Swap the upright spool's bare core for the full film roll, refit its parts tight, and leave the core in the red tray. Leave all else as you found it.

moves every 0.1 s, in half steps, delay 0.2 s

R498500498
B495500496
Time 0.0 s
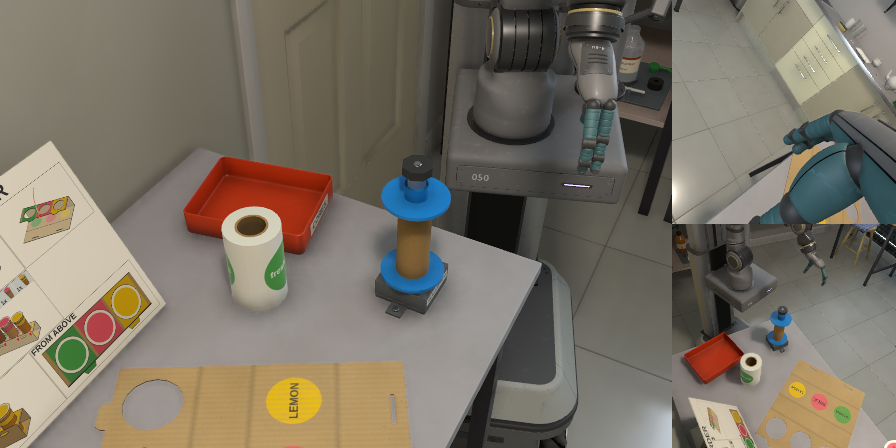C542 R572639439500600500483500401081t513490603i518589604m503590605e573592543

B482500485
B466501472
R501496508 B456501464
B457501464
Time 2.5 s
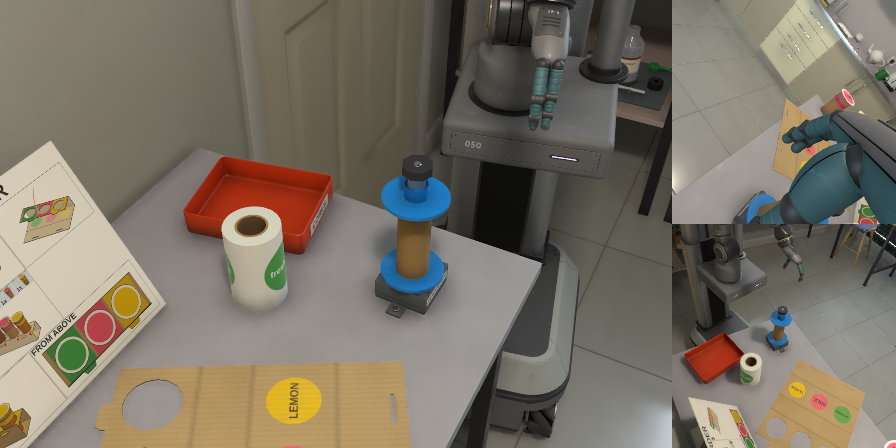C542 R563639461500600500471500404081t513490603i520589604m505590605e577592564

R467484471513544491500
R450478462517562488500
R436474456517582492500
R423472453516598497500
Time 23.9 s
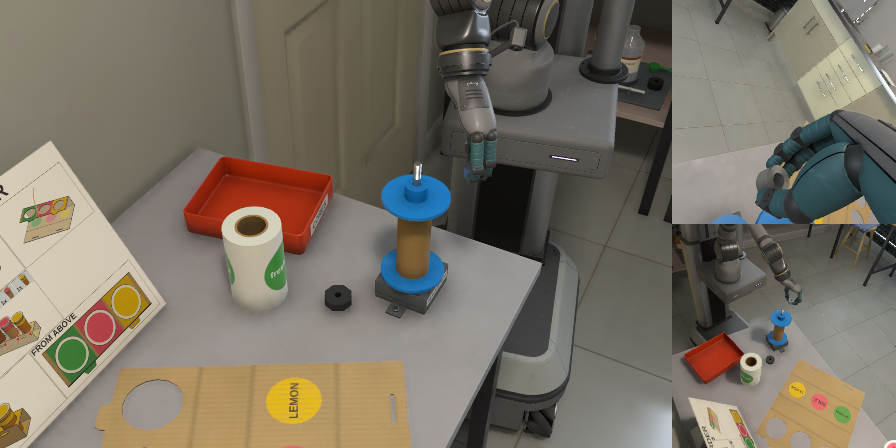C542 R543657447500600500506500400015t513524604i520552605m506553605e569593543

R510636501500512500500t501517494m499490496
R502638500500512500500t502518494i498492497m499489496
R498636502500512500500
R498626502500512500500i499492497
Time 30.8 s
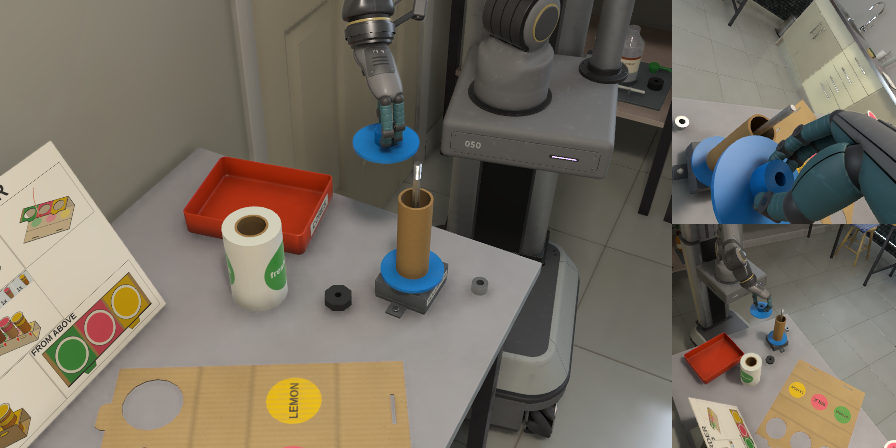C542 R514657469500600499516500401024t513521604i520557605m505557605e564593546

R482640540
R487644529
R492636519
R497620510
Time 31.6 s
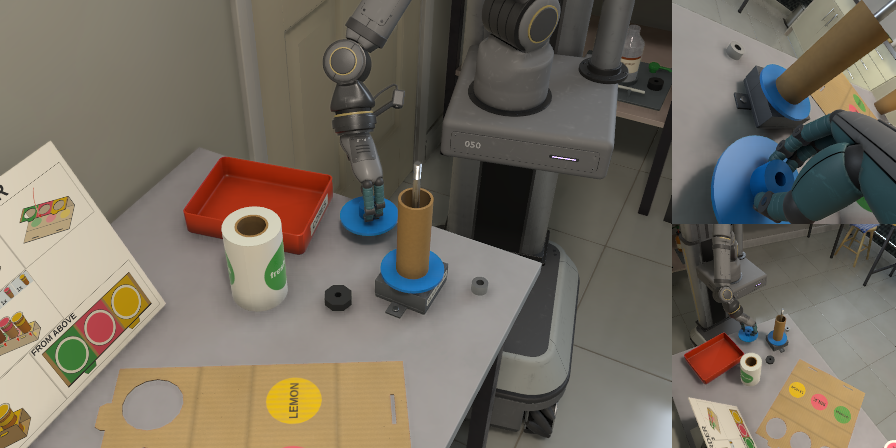C542 R509698479500600500516500401024t513521604i520557605m505557605e550599539

hold
hold
hold
R500500500500496500500t500514496i499493498m500494498
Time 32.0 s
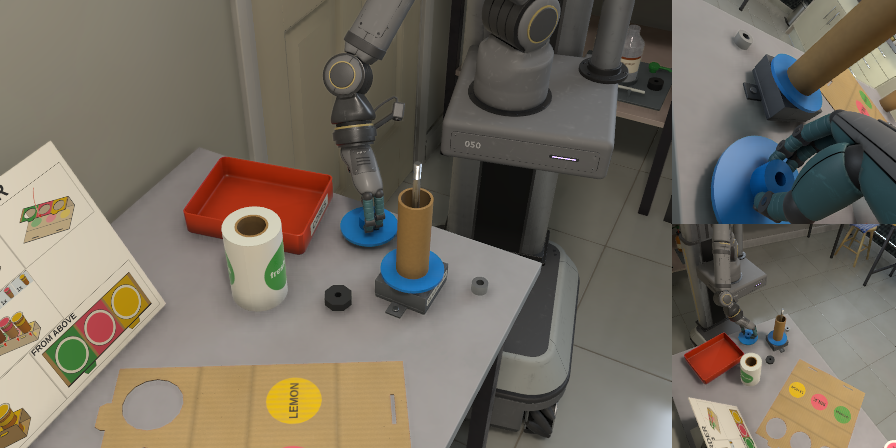C542 R509702479500600500516500401024t513521604i520557605m505557605e547600538

R500500500500494500500t500505499i500498500m500498500
Rt500499500i500501500m500501500
R498498498t500499500i500501500m500501500
Rt500498500i500502500m500502500
R500494498t500498500i500502500m500502500
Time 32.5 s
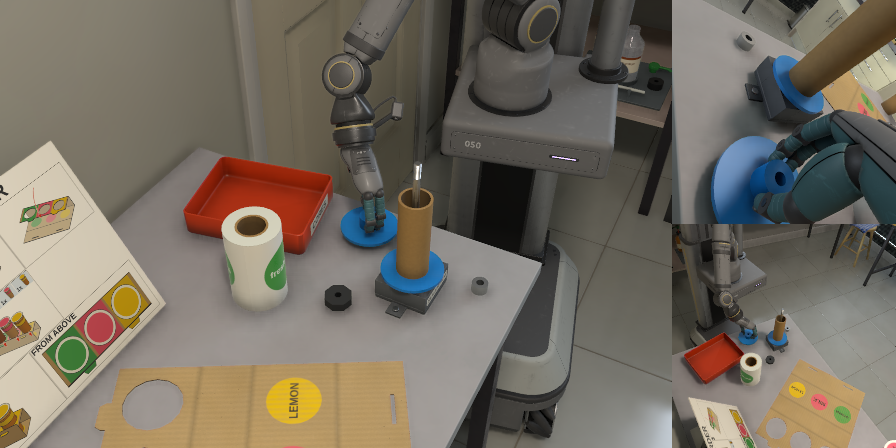C542 R509702479500600500518500402026t513520605i521558605m505558605e547601538

R500472500500500498500t500494500i500506500m500506500
R500448498499502494500t500490500i500511500m500511500
R497430492498510480500t500486500i499515500m500515500
R496426482497520466500t500488500i499512500
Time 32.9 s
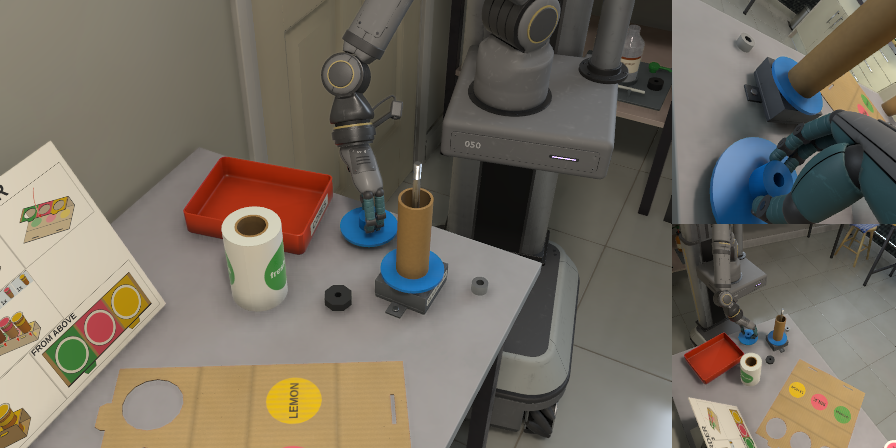C542 R509701479500600500518500402032t513517605i521561605m505562605e547600538

R497426468494528454500
R496428458493532448500
R499430448493532444500m500501500
R499434444493534444500
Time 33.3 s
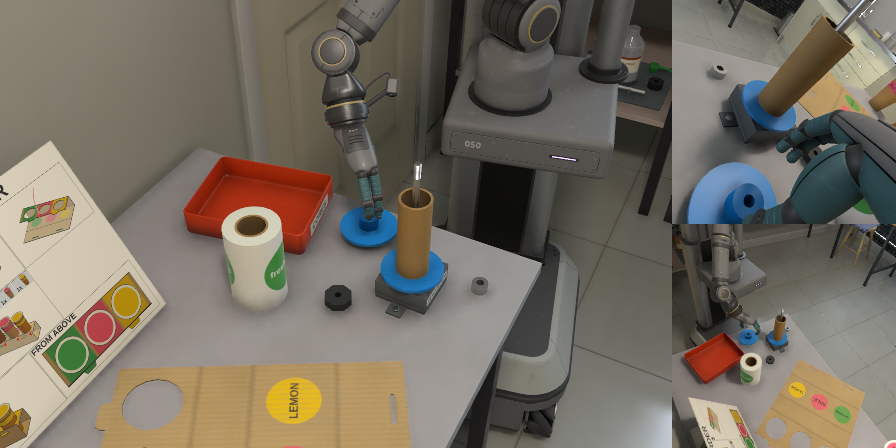C542 R509689477515599497509496401060t512503605i520576606m505576605e550599539

R499434440493534444500
R501438440493534444500
R503440440491534445500
R507448441491534445500
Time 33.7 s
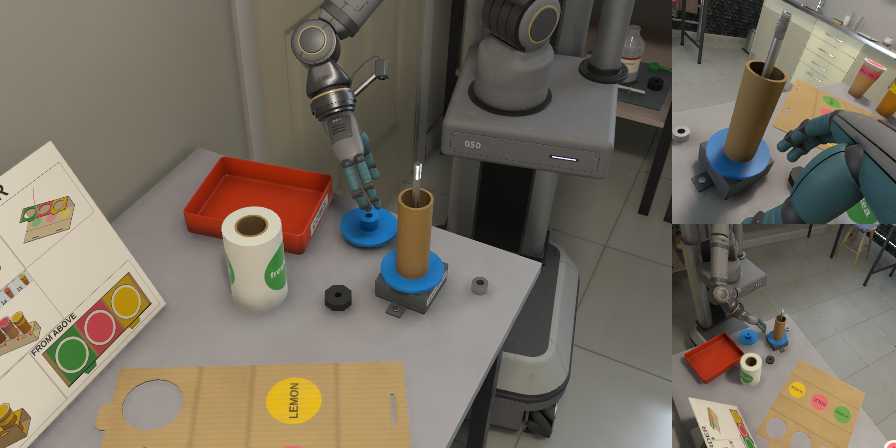C542 R510678468543590488489493401063t512501605i520577605m505577605e547601537

R513462447491534445500
R522478452493532446500
R534502459494524458500
R545522464495516472500
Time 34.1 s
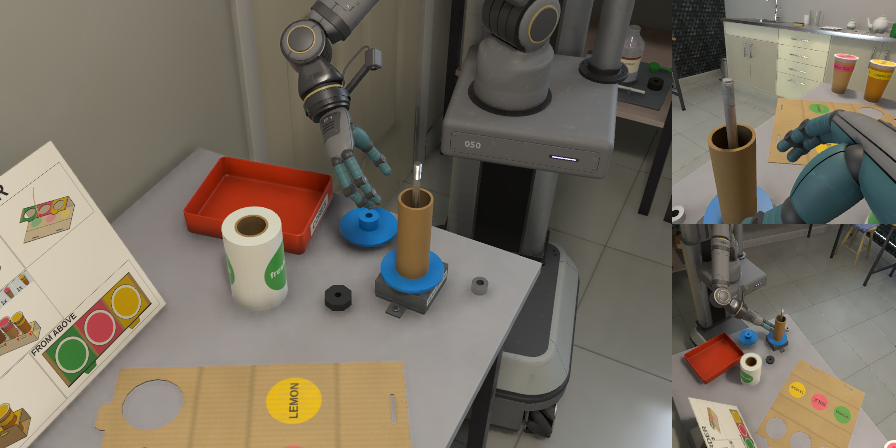C542 R512669458564572474468495405063t512501605i520577605m505577605e545603535

R551534469
R550538475
R535528483
hold
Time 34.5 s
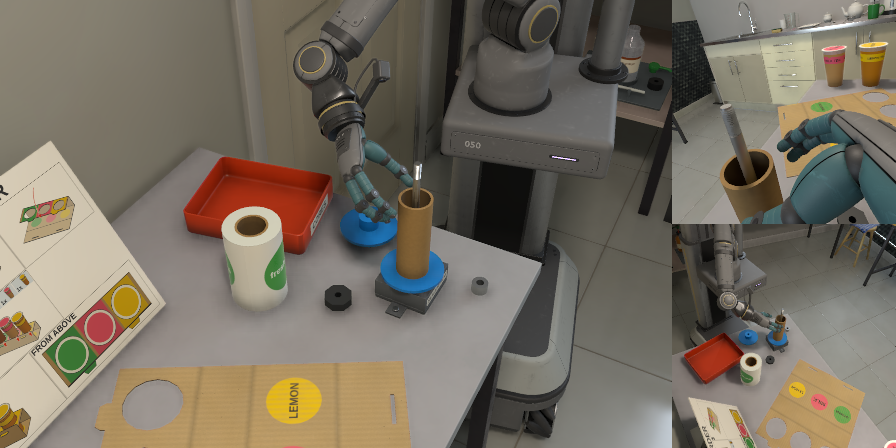C542 R518670451574558465457500410063t512501605i520577605m505577605e544603534

hold
hold
R502500500
hold
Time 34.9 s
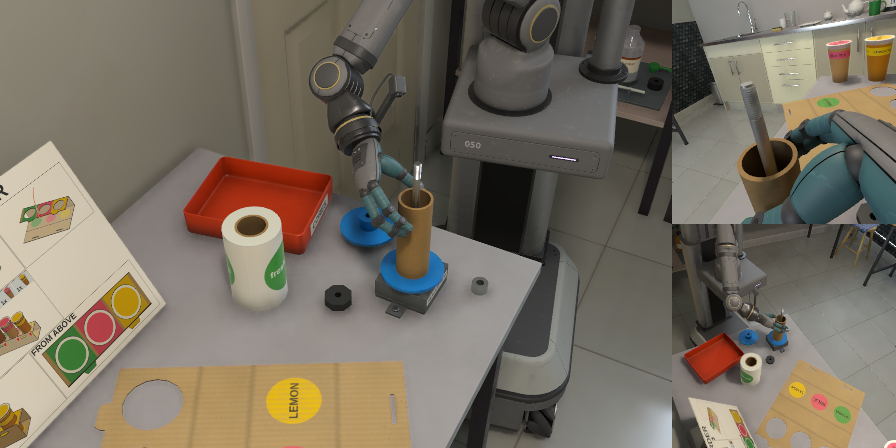C542 R523674449574557464457500410063t512501605i520577605m505577605e545603533

hold
Rt500505500i500495500m500494500
Rt500510500i500489500m500489500
Rt500511500i500489500m500488500
Rt500511500i500490500m500493500
Rt500505500i500495500m500498500
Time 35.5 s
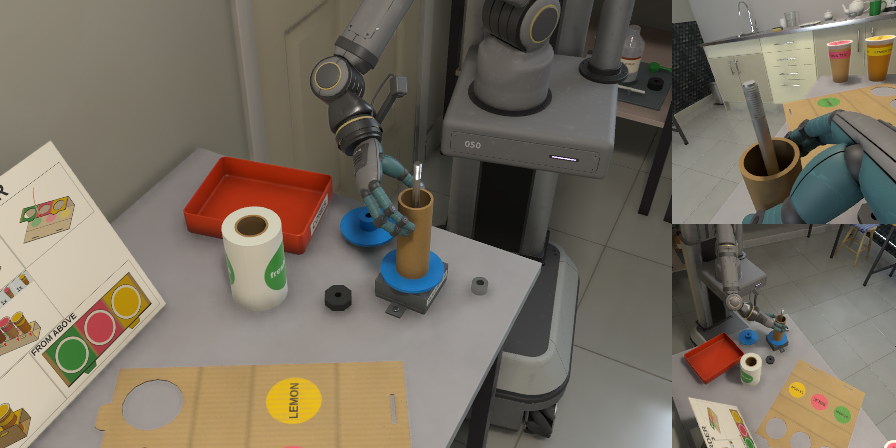C542 R523674449574557464457500410053t512506605i520572606m505571605e545603533

Rt500501500i500499500m500498500
Rt501507499i500497499m500495498
Rt501514498i500494499m500492498
R500480500t501516498i499493499m500492498
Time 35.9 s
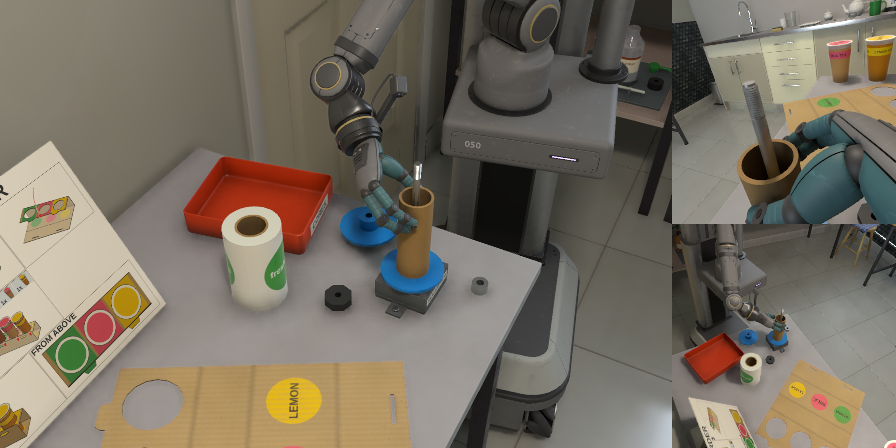C542 R523674449574558464457500410042t513510605i520565606m505566605e545603533

R500448500t501517497i499491499m500490498
R500412500t501517497
R500384500t501514498i500493499m500491498
R498370500t501512498i500494499m500493498
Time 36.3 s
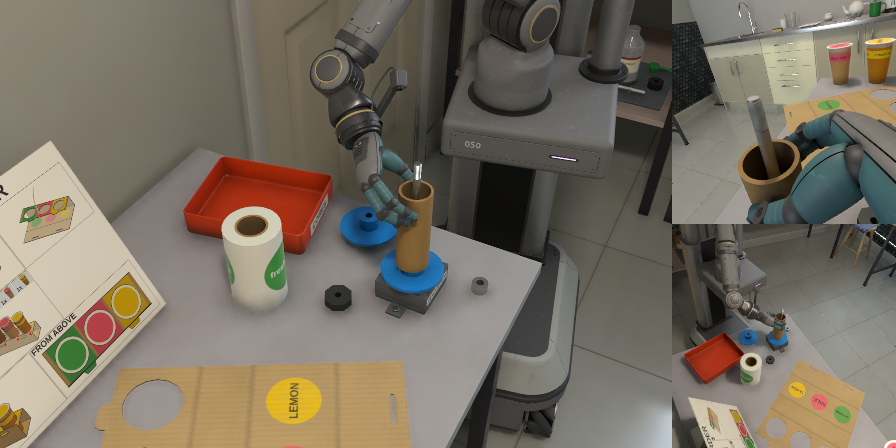C542 R523669449574558464457500410040t513512605i520564605m505565605e546602534

R498366500t501514498m500492498
R500364500t501516498i499493499
R500364500t501518497i499492499m499491498
R498368502502500504500
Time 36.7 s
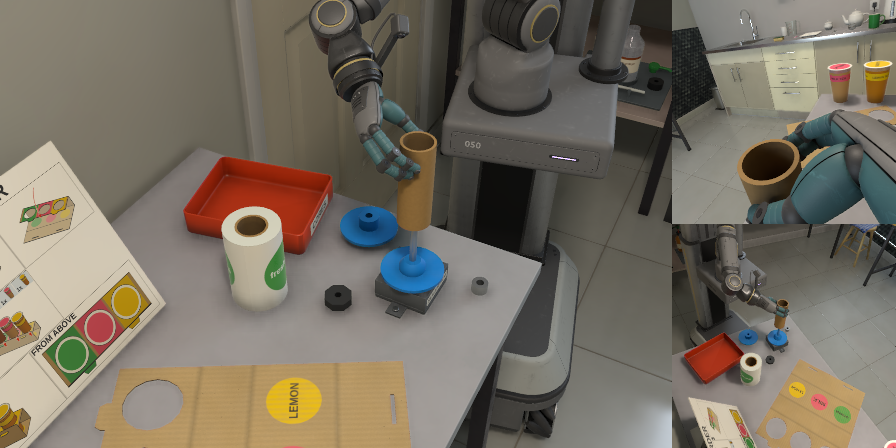C542 R523649449574558464457500410040t513511604i520563605m506565605e552598538

R494378505509502511500
R481414514518506524500
R459470530528508542500
R440522544535510553500
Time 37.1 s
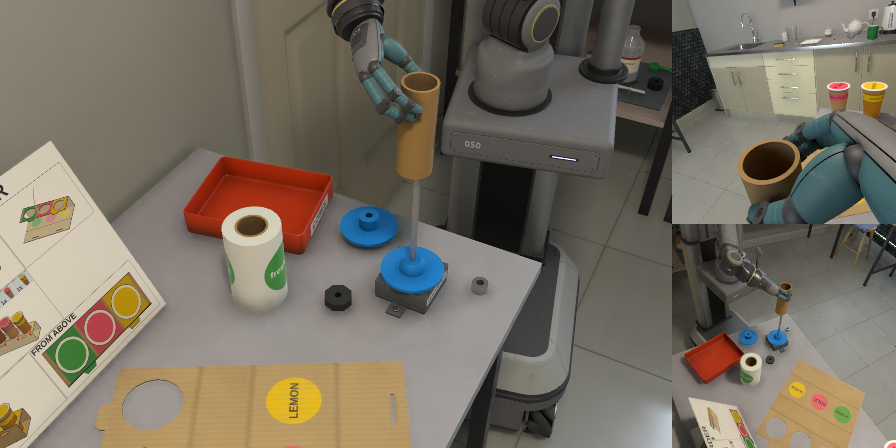C542 R522627450570563467456501410040t513512604i520563606m505565605e558595541

R428560553537510557500
R423580557539510559500
R421590557539510559500
R421594557539510559500
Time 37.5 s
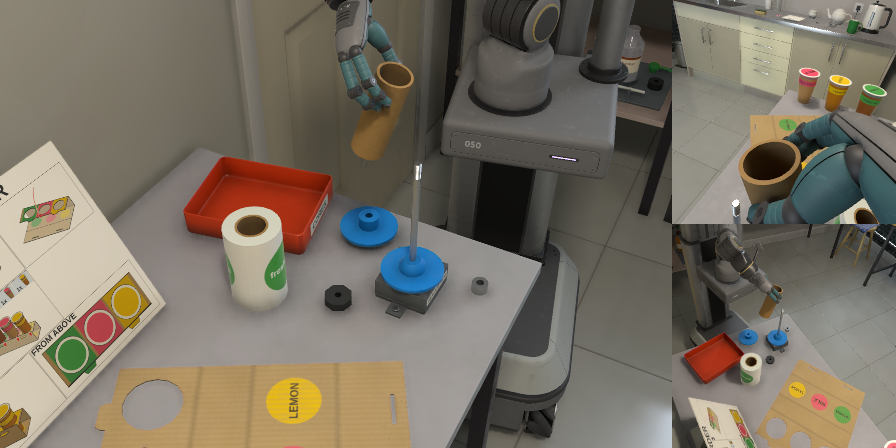C542 R512632457549584476451504413040t513512604i520563606m505565605e559595542

R421594557539510557500
R421596557539510557500
R421596557539510557500
R421598555539510557500
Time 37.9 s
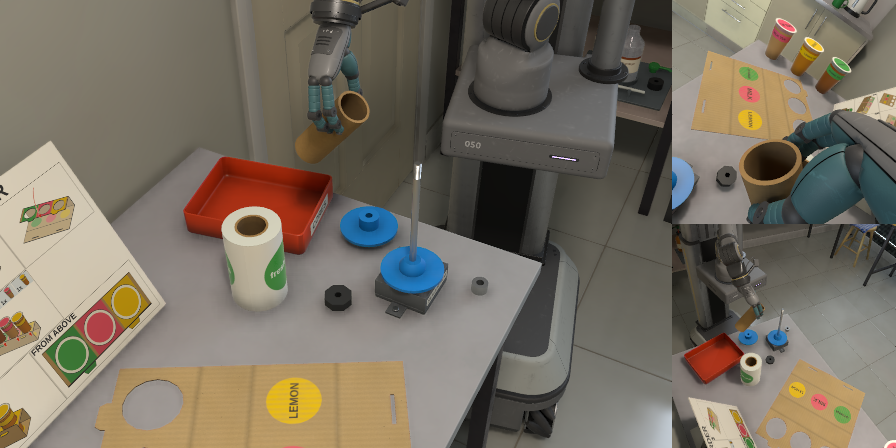C542 R499648467519598495444506418040t513512604i520563606m505565605e561594543

R421600555539510559500
R424604553539510559500
R428608551539510559500
R441606539535508553500
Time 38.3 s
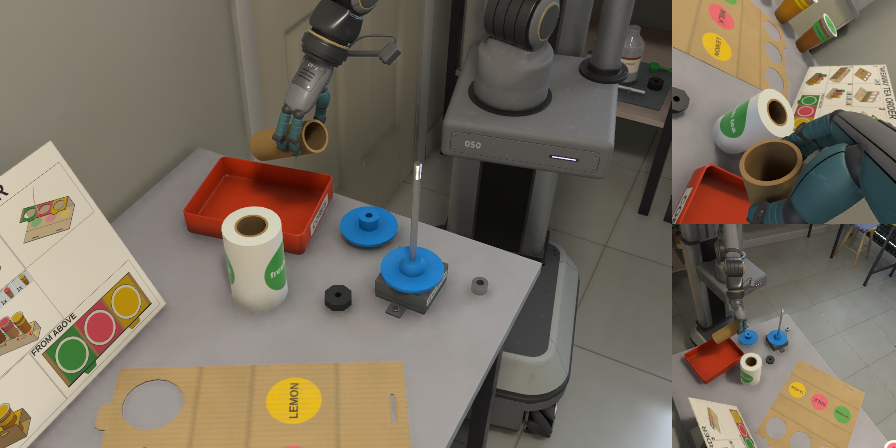C542 R484664477488598517437505423040t513512604i520563606m505565605e561594542

R460598526530506545500
R479574514521502532500
R491542507512502519500
R496518502
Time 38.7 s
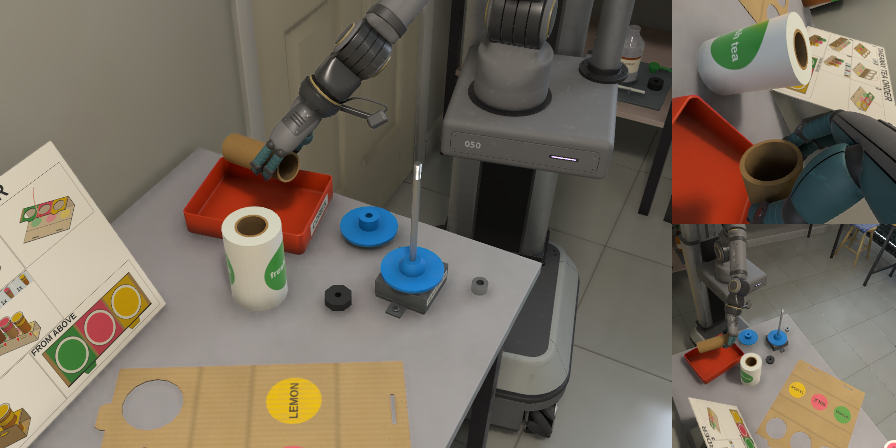C542 R474682484461584537432501427040t513512604i520563606m505565605e562599528

R498506500502500504500
hold
hold
hold
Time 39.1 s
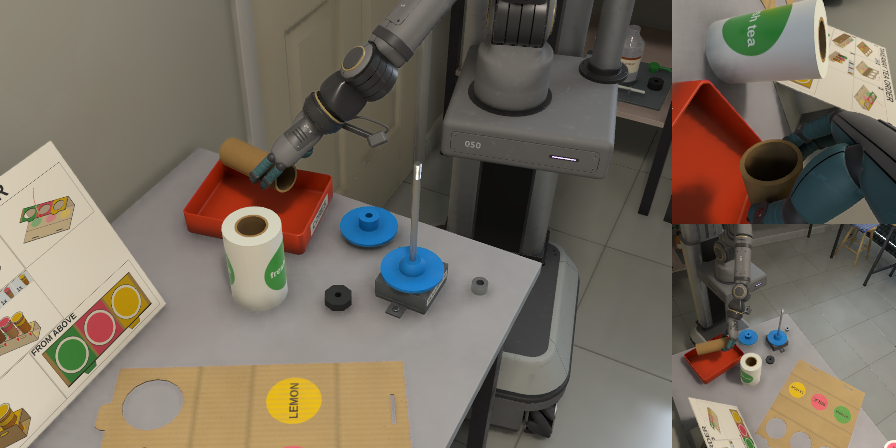C542 R474684485458582539432500427040t513512604i520563606m505565605e563600525

R500524502e510514473
R502550502e516528450
R502568502e520542434
R502572500
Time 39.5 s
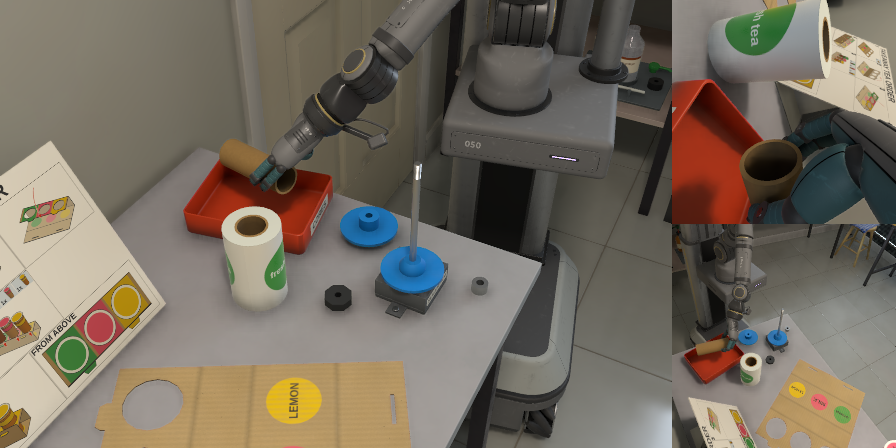C542 R474686485458582539432500427040t513512604i520563606m505565605e563601524

R502564500
R502556500
R500544500
R498534500
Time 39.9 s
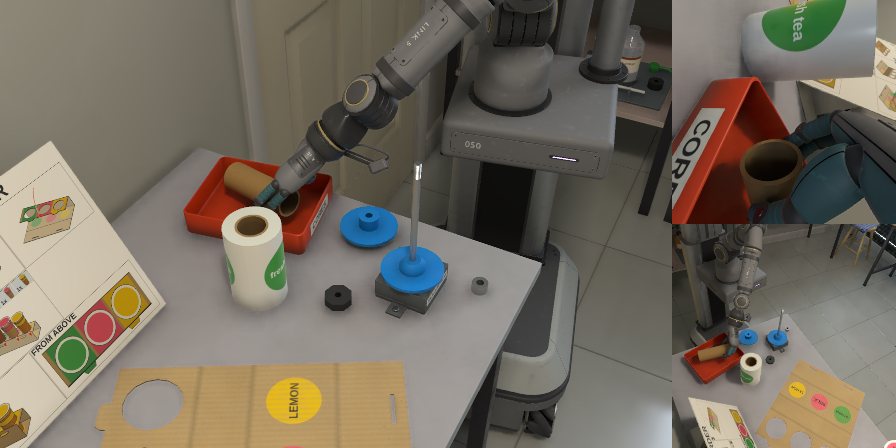C542 R474697485458582539432500427040t513512604i520563606m505565605e567608513

R498520500
hold
hold
hold
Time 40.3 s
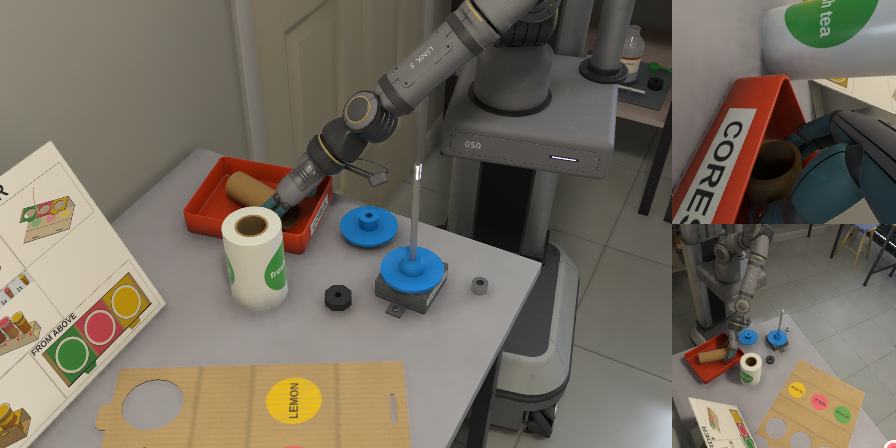C542 R474702485458582539432500427040t513512604i520563606m505565605e570615506

hold
R500500500500498500500t500509499i499496499m500495499
R500500500500496500500t501500500i500499500m500499500
R500500500500496500500t500499500i500501500m500501500
R500498500t500499500i500502500m500502500
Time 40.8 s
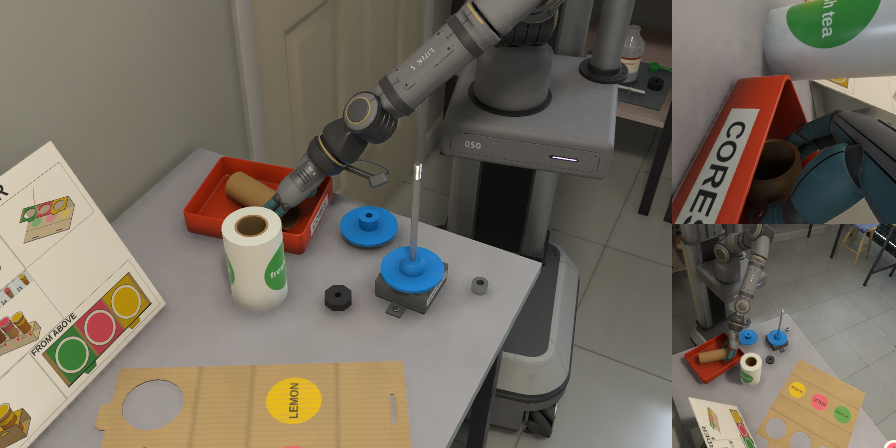C542 R474703485458582539433500426041t513511604i520564605m505565605e570616505

Rt500499500i500503500m500503500
R500494500t500498500i500503500m500503500
R500470500t500493500i500509500m500508500
R500444500t500488500i500514500m500512500
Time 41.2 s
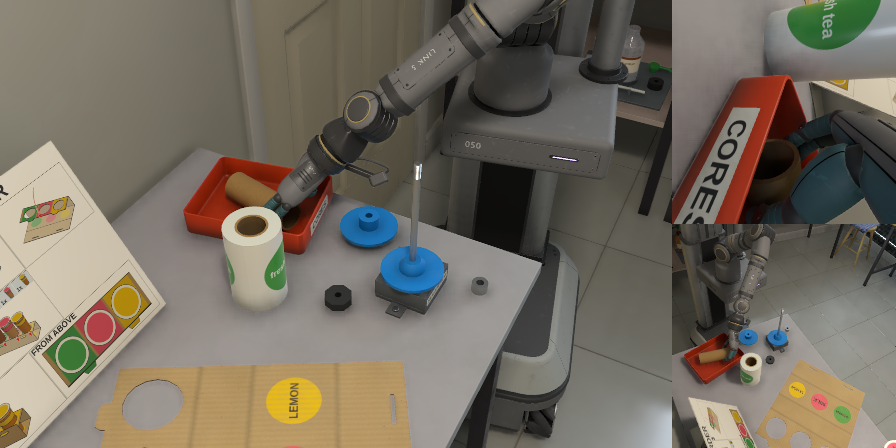C542 R474703485457582538434500425046t513509604i520566606m505568606e571616505

R498420500t500485500i500517500m500516500
R498408502496500496500t500486498i500513499m500515499
R494406501482502482500i500508498
R492406499467504467500t500496499m500505500
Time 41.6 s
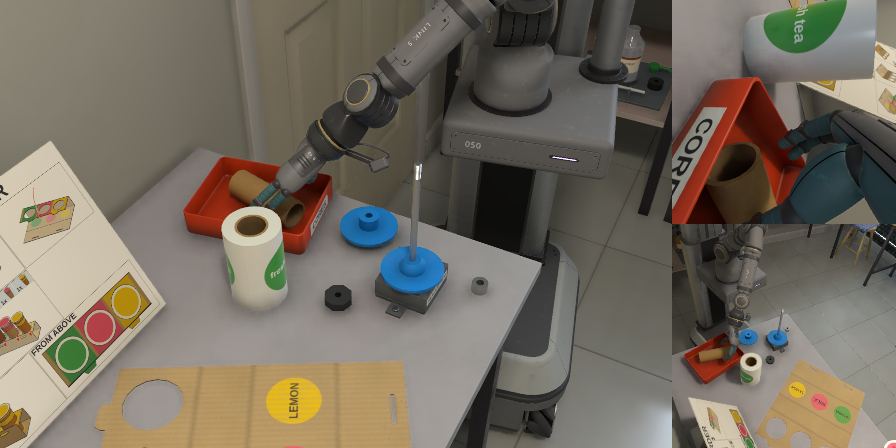C542 R474694485457582538434500425075t513495604i520584606m505582606e567608512

R485408489456506458500
R482410478450506454500
R476422462447504451500
R471434448445504449500e437514538
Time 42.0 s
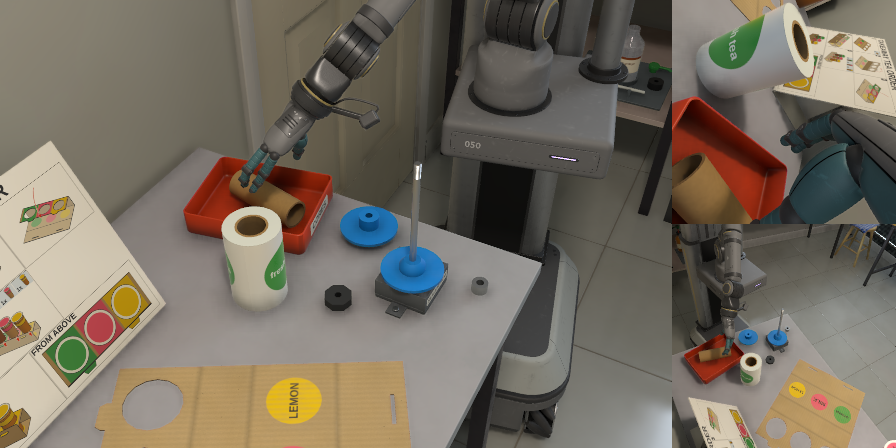C542 R473680484474593524431499428081t513489603i520586605m505590605e557598533

R466446437443504447500e425528519
R463454427441504445500
R461460423441506445500
R459466423441506445500
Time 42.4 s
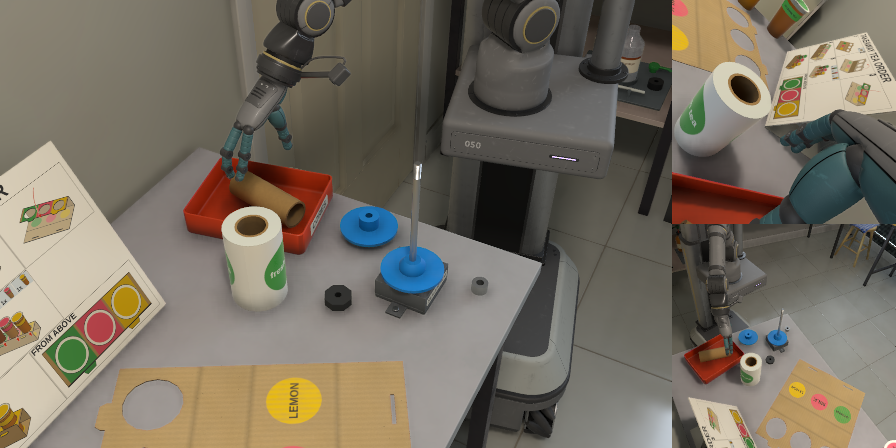C542 R470670475502600496428498430081t513489603i520586605m505590606e548599541

R463478427443506445500
R470494434443506447500
R481512447452506454500
R492526461461506463500
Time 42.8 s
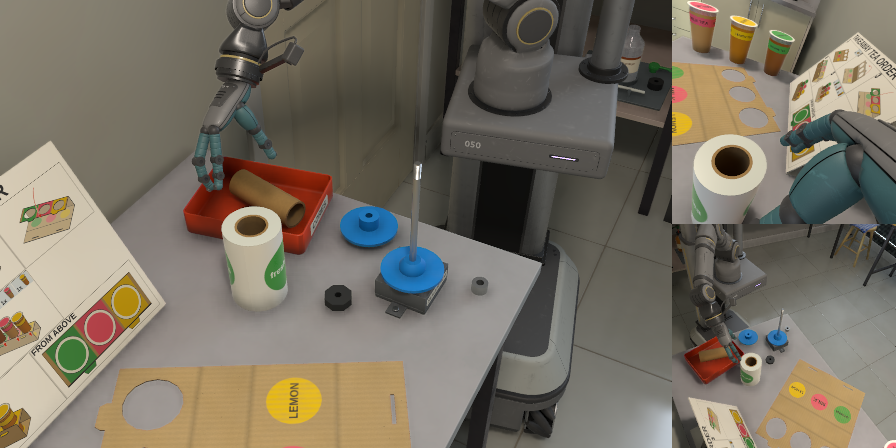C542 R465665462530588465426499433081t513489603i520586605m505590606e533608541

R500524476476504476500
hold
hold
hold
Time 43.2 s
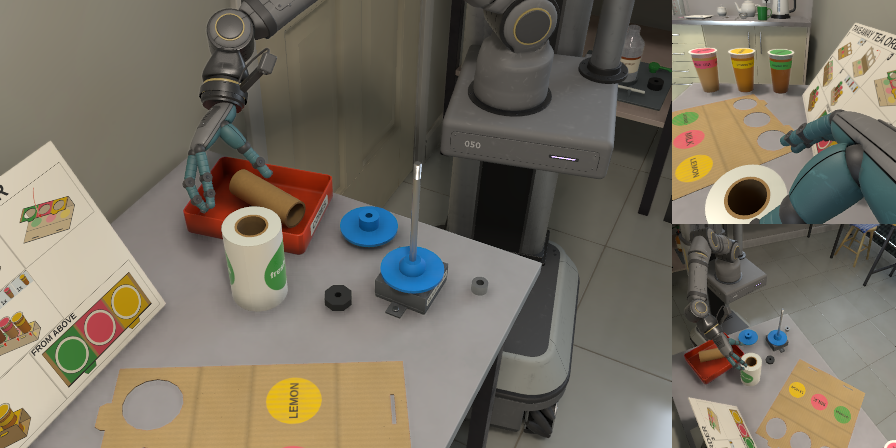C542 R464667455545572447424500435081t513489603i520586605m505590606e524618542

hold
hold
hold
R502502498
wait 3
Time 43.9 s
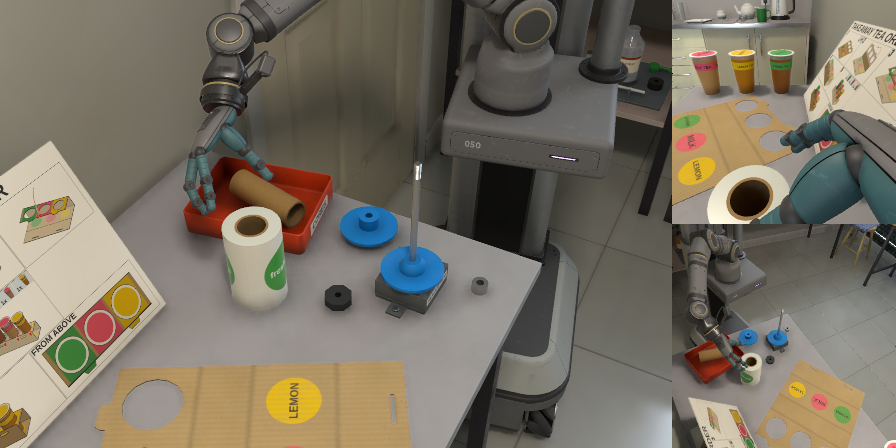C542 R464668455546571446424500436081t513489603i520586605m505590606e524619542

hold
R500500500
hold
Rt500499500i500506498
Rt500493497i500512495m500505497
Rt499486492i499517490m499512492
Rt498484489i498517489m499517488
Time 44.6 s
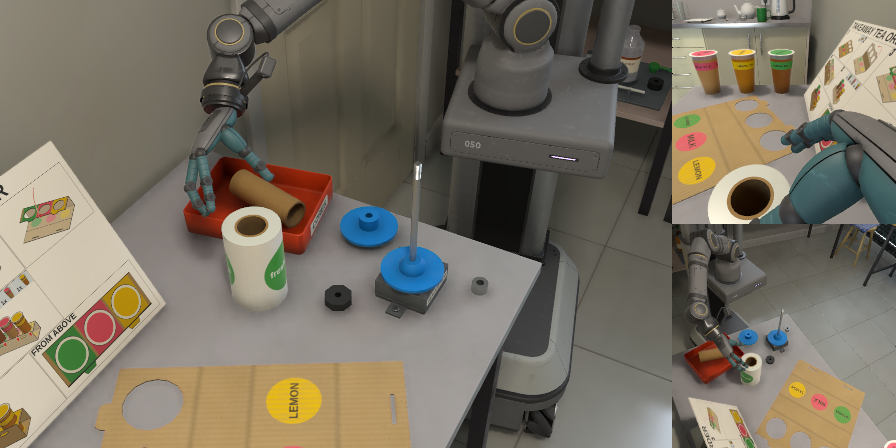C542 R464668455546571446424500436081t513488603i520588605m505590605e524619542

Rt499487489i498515488m498513490
Ri499510491m499510492
Ri500505494
Rt501498498m500503498
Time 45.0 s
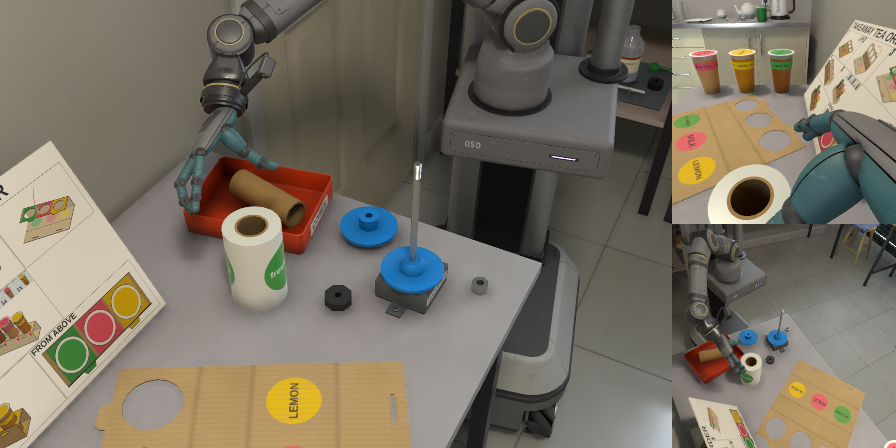C542 R464668455546571446424500436081t512471592i518607594m504606594e524619542

Rt501500500i500497502m500500501
R507518491t501506506i500490508m500493506
R514544481t500511509i500487509m500488509
R520562474t500511508m500487509
R522568472i500494504m500495504
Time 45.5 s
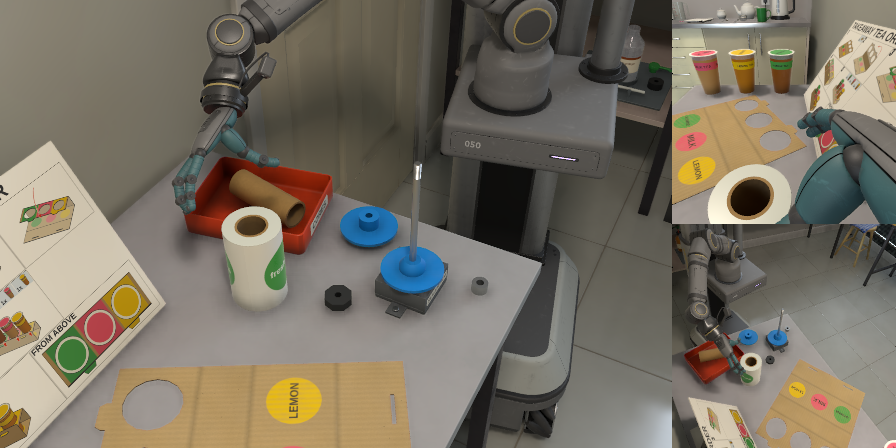C542 R464668455546571446423500436081t513471591i518606593m503609593e524619542

R520560476t500504503i500497502m500496503
R516554480i500501500m500499500
R511536487t500498498i500497501m500496501
Rt500496497i500499500m500499500
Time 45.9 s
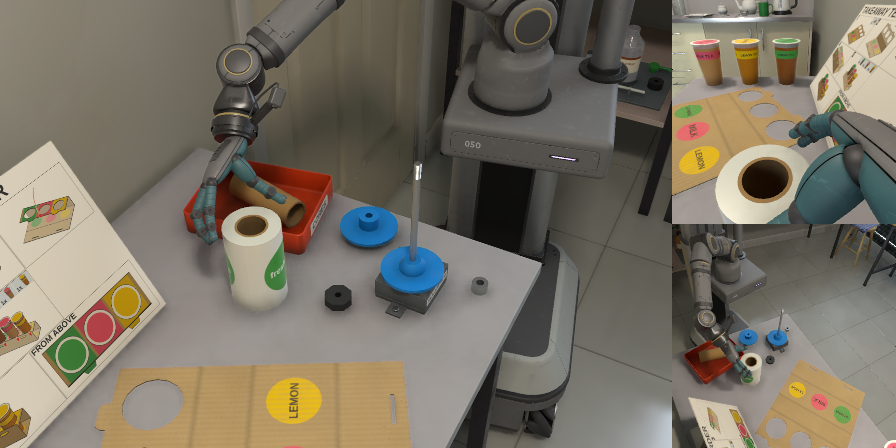C542 R467679450546571446424500436081t513482599i518596600m504598601e522622541

R504508496t500502500
Ri500498501m500499500
Rt500499499i500502499m500501500
Rt500501501
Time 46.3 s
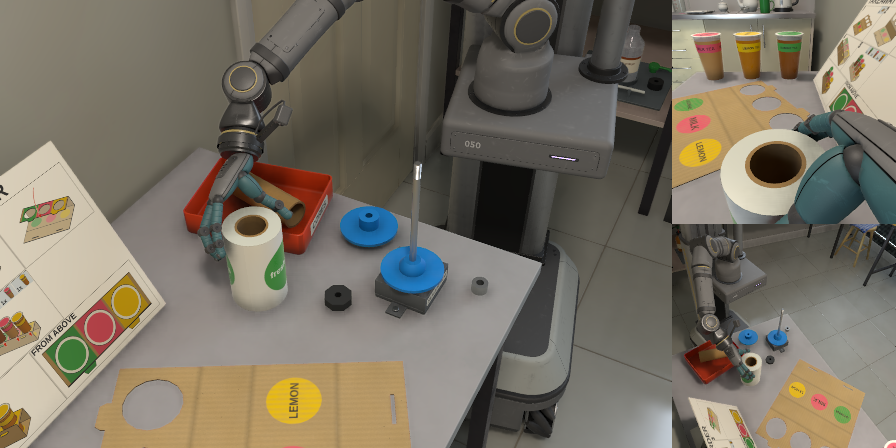C542 R469683449546571446424500436081t513480598i518595601m504596601e521623540

Rt500498499i500501499
Rt500505503i500494504m500495503
Rt500510505i500490505m500489504
Ri500489504m500488503
Rt500510503i500499500m500489501
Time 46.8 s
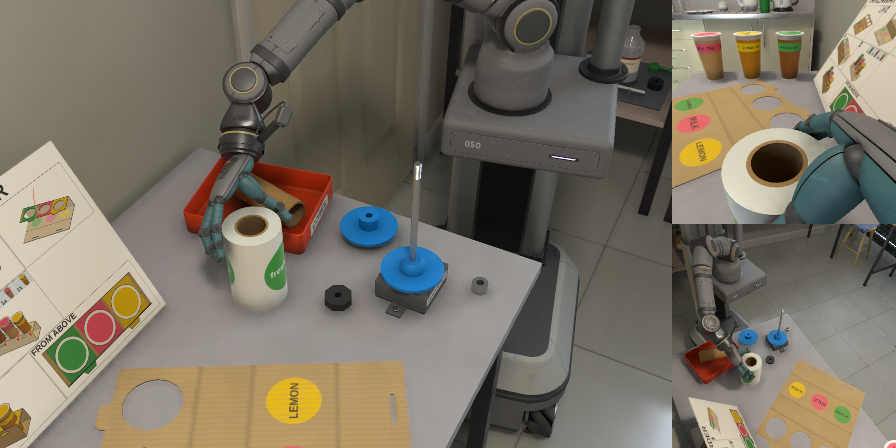C542 R469683449546571446424500436081t513482599i518595601m504595602e521623540

Rt501500500i500503499m500489500
Rt501504501i500501500m500498500
R500498500t501521504i500488503m500493501
Rt501541502i499476503m500488500
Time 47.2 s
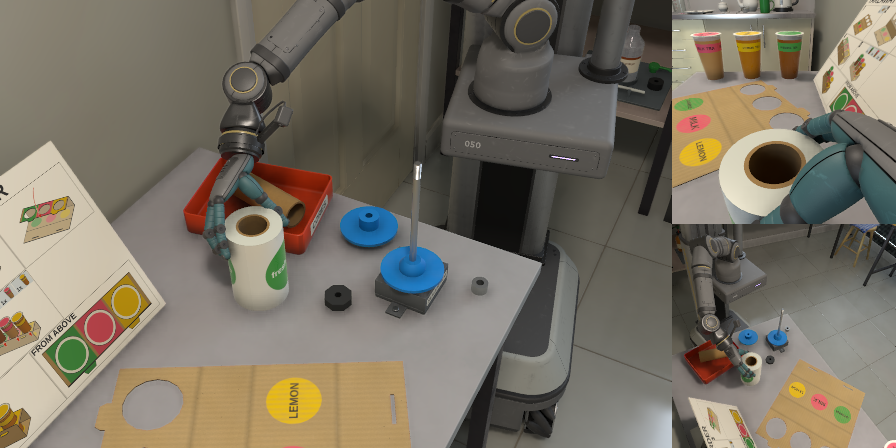C542 R469683449546571446424500436081t512490603i518590603m504584605e521623540

Rt502547498i499472502m500483499
R500492500t502544498m500481499
R500474500t502547495i500470503m500474497
R504448500
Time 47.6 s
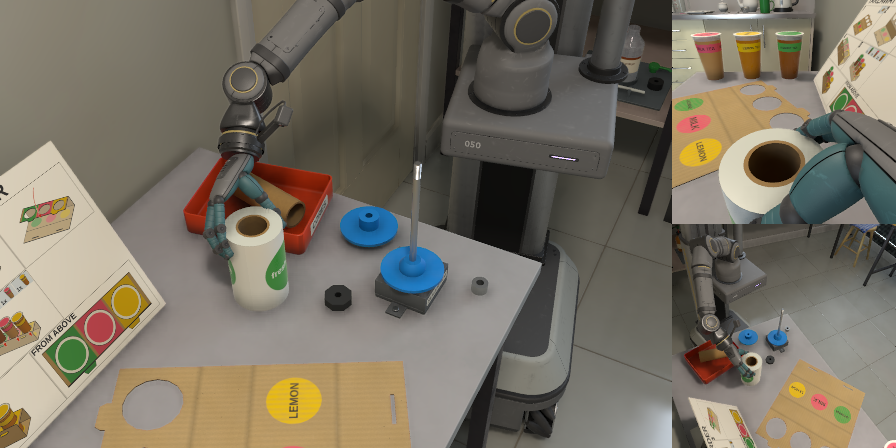C542 R469683449546571446424500436075t512496605i517584604m504584605e521623540

R512420499
R524400500500496500500
R544386500500494500500
R558378501500492500500t506549496m500477497
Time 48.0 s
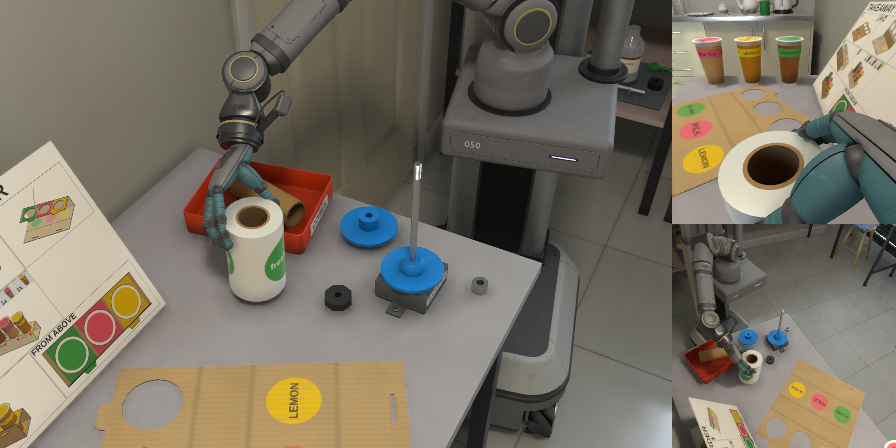C542 R469677449546571446423500436076t510495604i518584605m503582605e523620540

R572376501500492500500
R578378501500492500500
R584380500500492500500
R588384500500492500500
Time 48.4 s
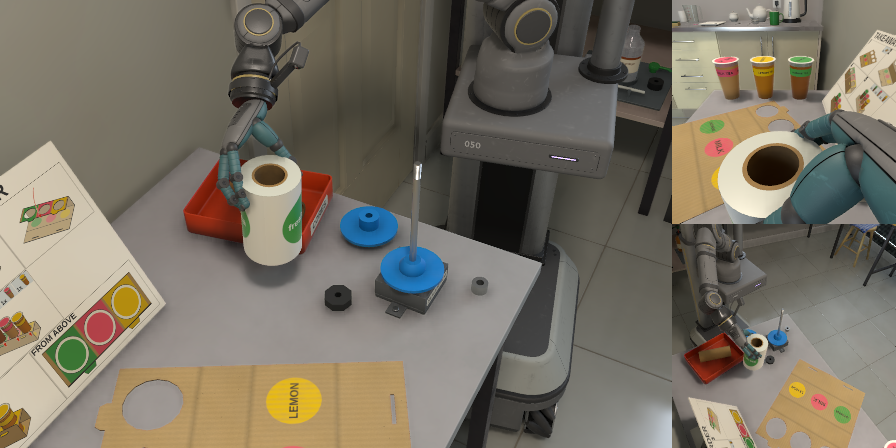C542 R477659449548571448426500433076t510495604i518584605m503582606e531610542

R592388500500492500500
R597394501500492500500
R604400501500492500500
R612408500500492500500
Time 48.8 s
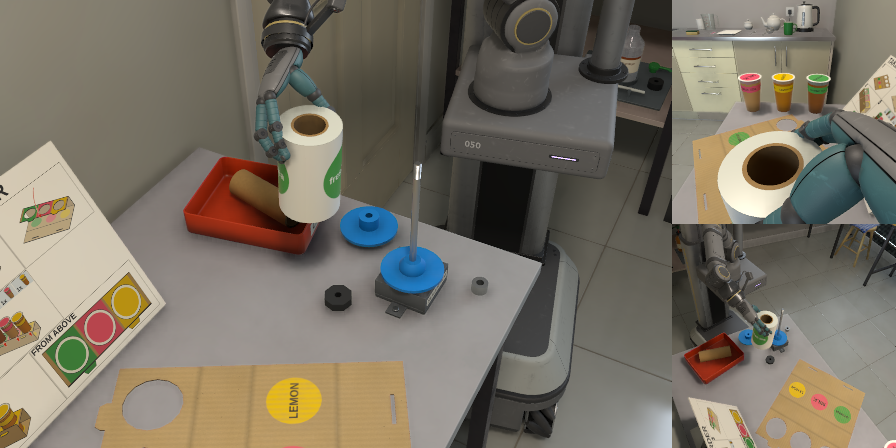C542 R491640449550571450429500430076t510495604i518584605m503582606e543601544

R620420499500492500500t507549496m501477497
R616440499500492500500
R599472501500492500500
R572500501
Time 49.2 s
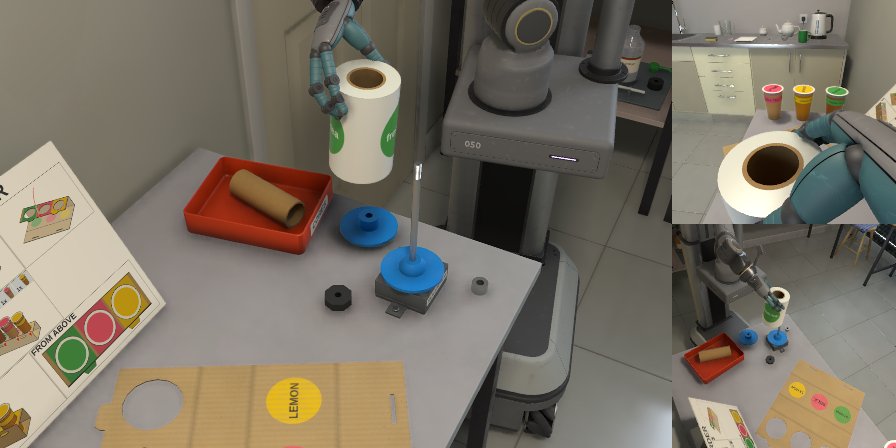C542 R509625449551571452432500427076t511495604i518584605m503582606e557594547

R540510500500496498500
R518506500
hold
R500498502500498500500
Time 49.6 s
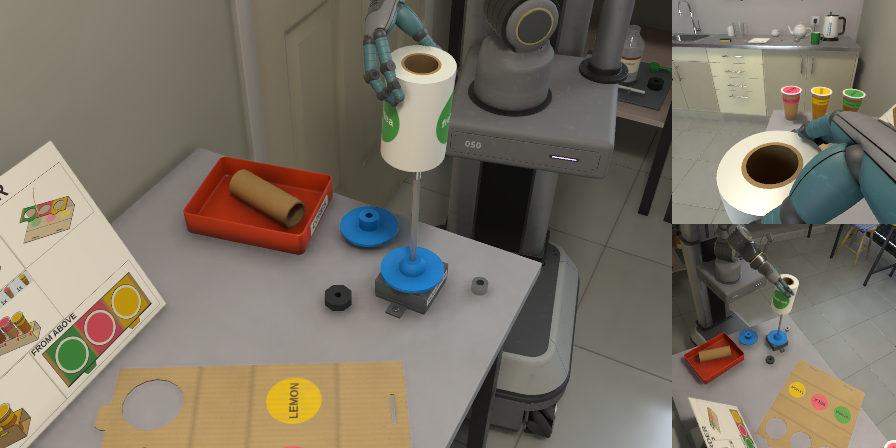C542 R523623449553571453434500425076t513495604i517584605m503582606e567592549

hold
hold
R494522501496500496500
R492546501491500495500t504549495i499471502
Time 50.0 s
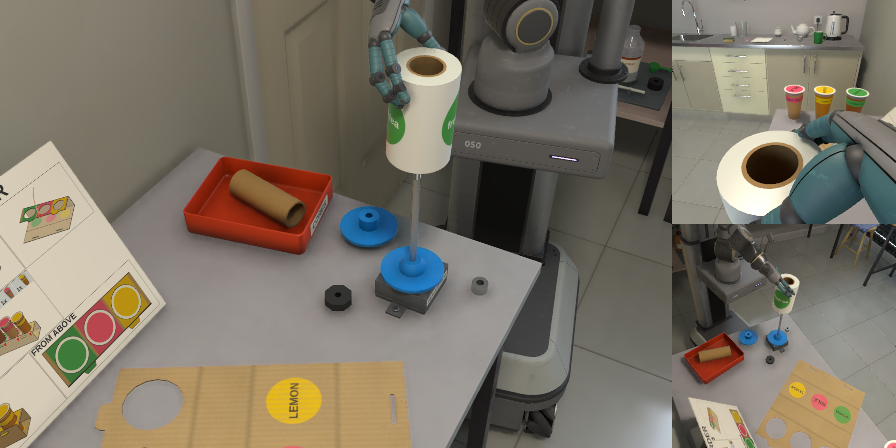C542 R524623449554571454435500424076t512495604i517584605m503582606e567592549

R492574501491500495500
R494588501
R496598500
R498600500
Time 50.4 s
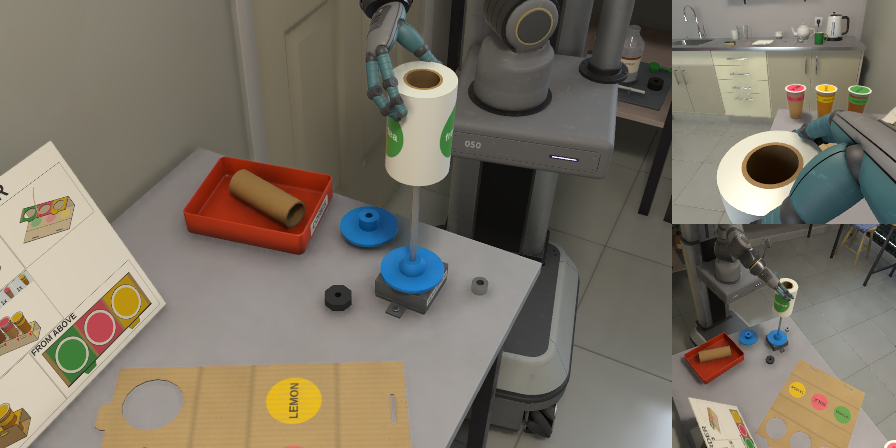C542 R523631449555568451435499424075t512495604i517584605m503582606e566592549

R498602500
R500602502
R500602502
R500598502e449516493
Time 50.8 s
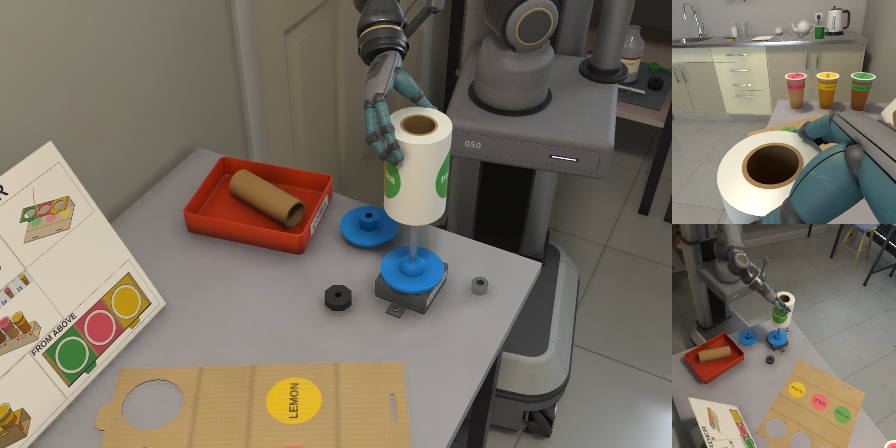C542 R523646448556567451435498424076t512495604i517584605m503582606e562593548

R500590502t503549495
R498574502
R500548502
R500524500
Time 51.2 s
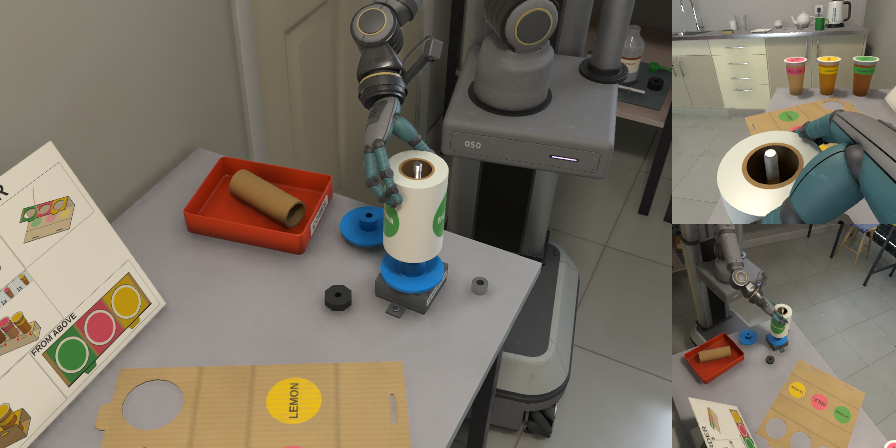C542 R523662448556567451435498424076t512495604i517584605m503582606e555595546

hold
hold
hold
hold
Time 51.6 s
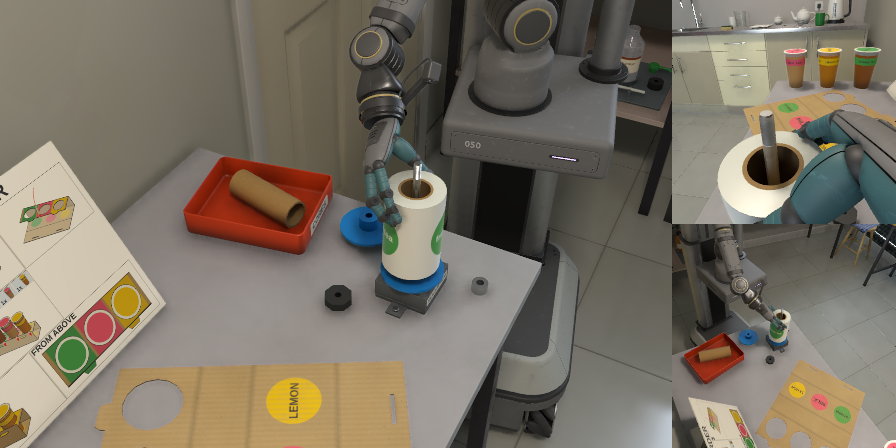C542 R523669449556567451435498424075t511495604i517584605m503582606e551597546

hold
R498496502
R498494502
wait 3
R498498500i500472502
R498502500
R500508500
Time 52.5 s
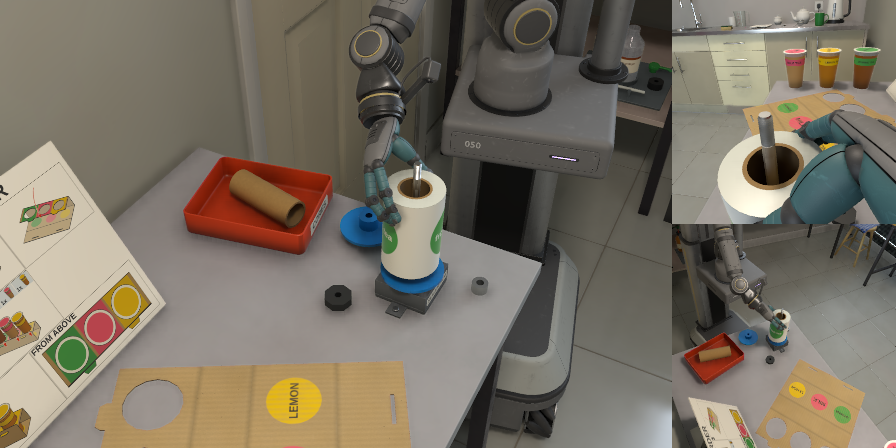C542 R523668449556567451435498424075t511495604i517584605m503582606e551597546

R500510500
R500512500
R498512500t506549496
R498514500
